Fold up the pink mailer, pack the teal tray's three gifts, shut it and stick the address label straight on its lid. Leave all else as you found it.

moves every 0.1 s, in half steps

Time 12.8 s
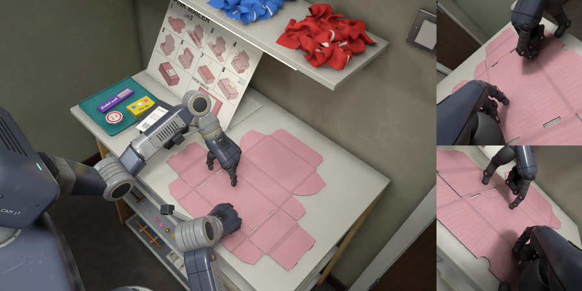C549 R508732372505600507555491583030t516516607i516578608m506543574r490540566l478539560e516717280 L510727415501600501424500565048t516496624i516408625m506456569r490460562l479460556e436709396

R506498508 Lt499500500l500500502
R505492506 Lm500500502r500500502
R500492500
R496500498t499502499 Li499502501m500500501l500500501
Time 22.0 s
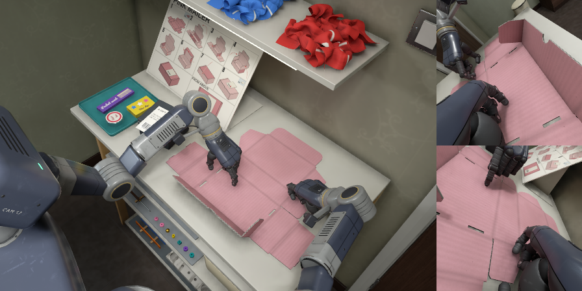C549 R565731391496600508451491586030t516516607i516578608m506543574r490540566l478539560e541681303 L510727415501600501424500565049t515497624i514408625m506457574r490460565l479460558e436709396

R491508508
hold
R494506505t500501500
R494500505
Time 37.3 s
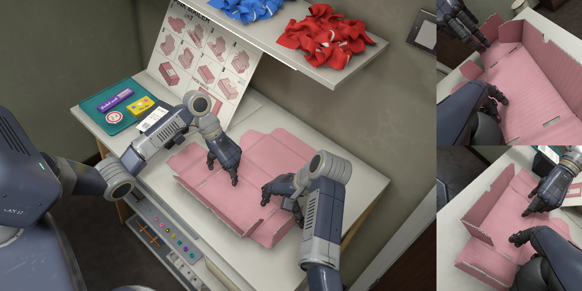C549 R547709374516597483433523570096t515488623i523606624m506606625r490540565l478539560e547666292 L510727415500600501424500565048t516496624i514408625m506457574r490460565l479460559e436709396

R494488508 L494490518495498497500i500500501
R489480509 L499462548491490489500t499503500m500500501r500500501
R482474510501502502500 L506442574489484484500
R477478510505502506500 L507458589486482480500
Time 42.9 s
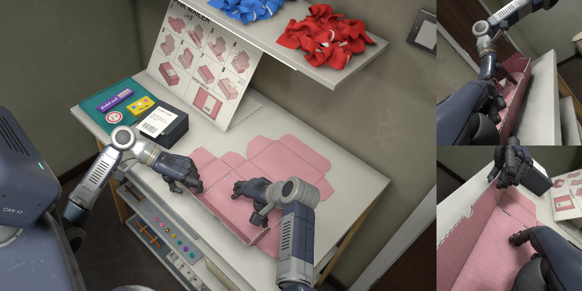C549 R529728386499600503437497577096t515487622i523606624m507607625r490540566l478539560e542685291 L488724396546586481420550532029t516484607i516423607m506457574r490460566l479461560e406730364

hold
Rt501502500
hold
Rt501502500 L502496506
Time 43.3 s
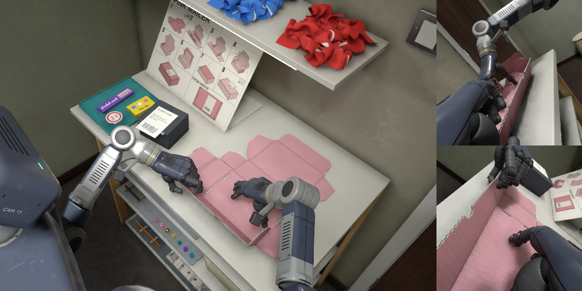C549 R529727386499600503436497577096t515487622i523606624m507607625r490540566l478539560e542685291 L488724396546586481420550532029t516484607i516423607m506457574r490460566l479461560e406730364

Rt501504501 L506490513
Rt501505501 L513484521500504500500
Rt501506502 L518480524502512499500
Rm497495503 L526480525500518500500
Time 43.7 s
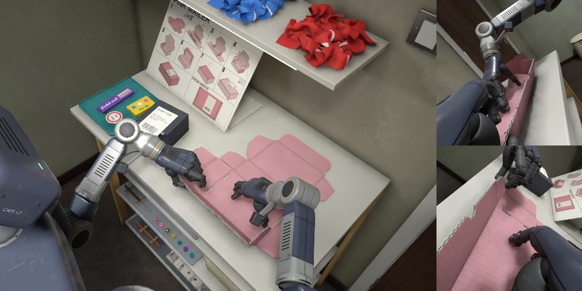C549 R529727386499600503436497577096t515488622i523606624m507608625r490540566l478539560e542685291 L490720399546586479421550536029t516484607i516423607m506457574r490460566l479461560e411729370

L532482522500520500500
Rt501505501 L534484515500520500500
R500528497 L536488509500520500500
Rm497494502 L536490499500520500500
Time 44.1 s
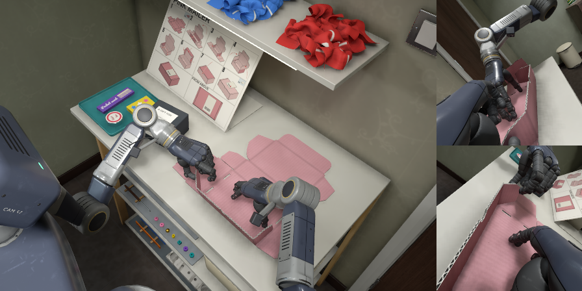C549 R529727386499600503436497577096t515489623i523606624m507608626r490540566l478539560e542685291 L498717402542586472428550547029t516485607i516423607m506457574r490460566l479461560e420725380

L533490490500522500500
Rt501504501 L530492482500522500500
Rm497493502 L526496475500520500500t499499499
L522498468501514502500
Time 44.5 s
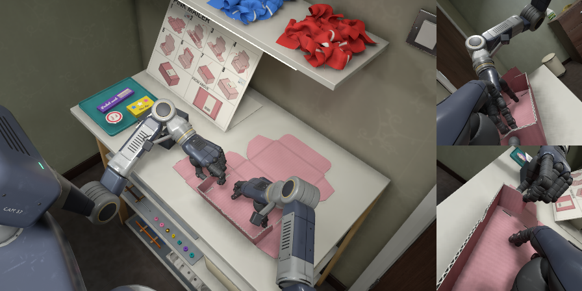C549 R529727386499600503436497577096t515489623i523606624m507608625r490540566l478539560e542685291 L504715398537587466436550559029t516484607i516423607m506457574r490460566l479461560e427721385

Rm497493503 L517500464505510503500
Rm497493503 L510504460508506506500
Rm497492503 L505508459506504508500
Rt500503500 L499510462506504508500
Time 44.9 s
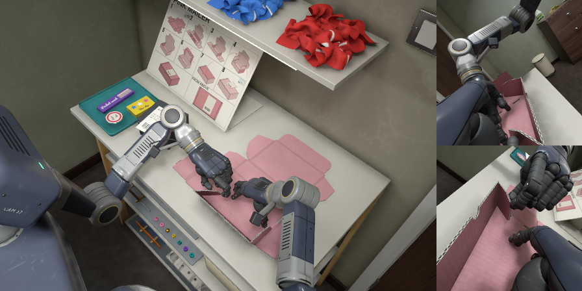C549 R529727386499600503436497577096t515489623i523606624m506608625r490540566l478539560e542685291 L507716389531590468438544565028t515483607i516423607m506457574r490460566l479461560e428721383

L494514466506504508500
Rt500504501m497491503 L494514471507504505500t501500500
L494512481505502503500
L495510488503502503500
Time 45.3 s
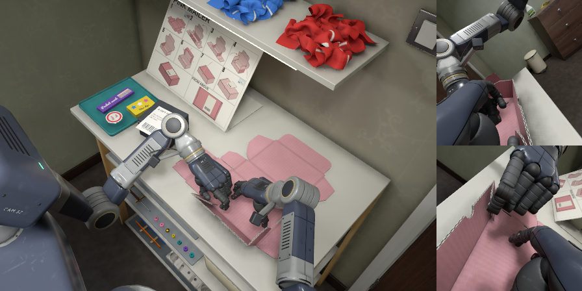C549 R529727386499600503436497577096t515488622i523606624m506607625r490540566l478539560e542685292 L505719383526592472438538568028t516483607i516423607m506457574r490460566l479461560e427722380

Rm497491503 L498506494
Rt501505501
Lt501501500
L500490513496498498500
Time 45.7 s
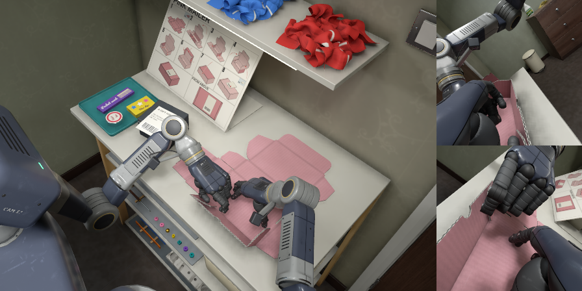C549 R529727386499600503436497577096t515489623i523606624m506607625r490540566l478539560e542685292 L505720382525593472438537569028t516483607i516423607m506457574r490460566l479461560e426722380

L502474533492496494500
Rm497490503 L493456553489494491500
L480444569488492489500
L472454582496492495500
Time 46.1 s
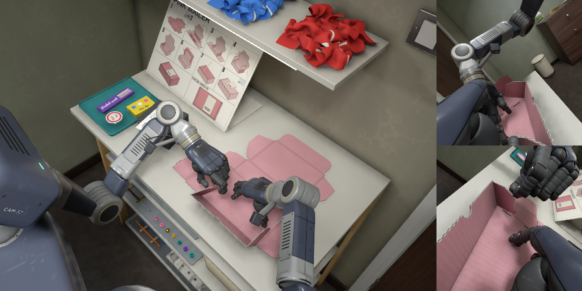C549 R529727386499600503436497577096t515489623i523606624m506608625r490540566l478539560e542685292 L504710392533589467438546563029t517484607i516423607m506457574r490460566l479461560e428720385

Rm497489503 L469480587505496506500t499500500e501474554
L469504590513498515500e485470571
L468516595518498518500e470464578
L467522597520500520500e463458579
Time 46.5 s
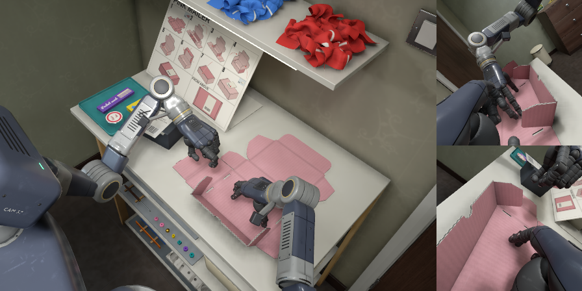C549 R529727386499600503436497577096t515489623i523606624m506607625r490540566l478539560e542685292 L496710413525594476432535565029t516484607i516423607m506457574r490460566l479461560e425713400

Rm498489503 L467526594521500521500e462456575
Rt501504501 L473542579518500518500e466470550
L479564555515500514500e476490518
Rm498489503 L485570531511500509500
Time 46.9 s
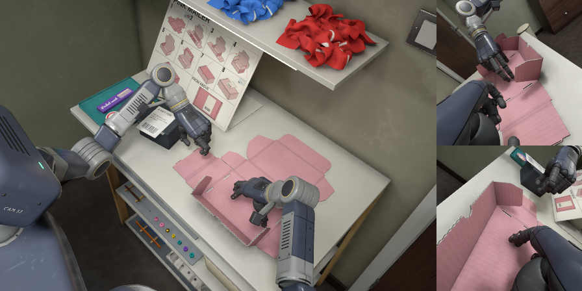C549 R529727386499600503436497577096t515489623i523606624m506607625r490540566l478539560e542685292 L489720430512599488429516568029t516484607i516423607m506457574r490460566l479461560e418706411

L492560515507500505500
L497538505503500503500
L498514501
hold
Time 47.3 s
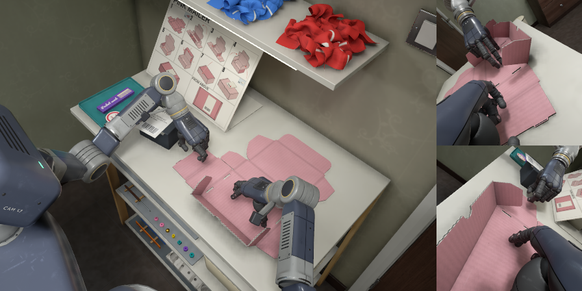C549 R529727387499600503436497577096t516489623i523606624m506607625r490540566l478539560e542685291 L488728433509599491429513569029t516484607i516423607m506457574r490460566l479461560e417708409

Rt500505501
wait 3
L503502500
Rm498489503
hold
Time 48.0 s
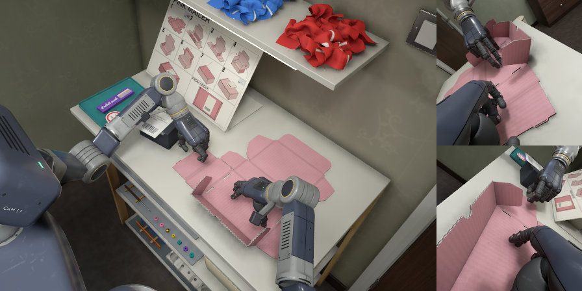C549 R529727386499600503436497577096t515490623i523606624m506607625r490540566l478539560e542685291 L488728432509599491429513569029t516484607i516423607m506457574r490460566l479461560e417708409

hold
hold
Rm498488503
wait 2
L502516496503498503500
L502528493507498505500
L506520492
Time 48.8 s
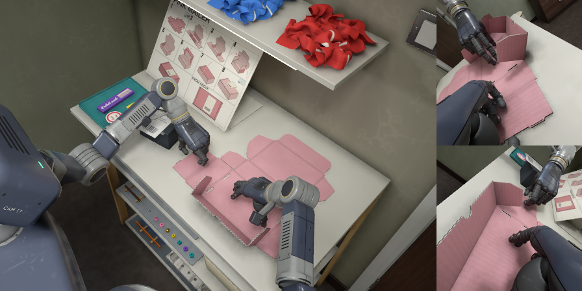C549 R529727386499600503436497577096t515490623i523606624m506607625r490540566l478539560e542685292 L488732432507600494428509569029t516484607i516423607m506457574r490460566l479461560e417710408

L509506492501500502500
L508504491
L506504495
L505498496
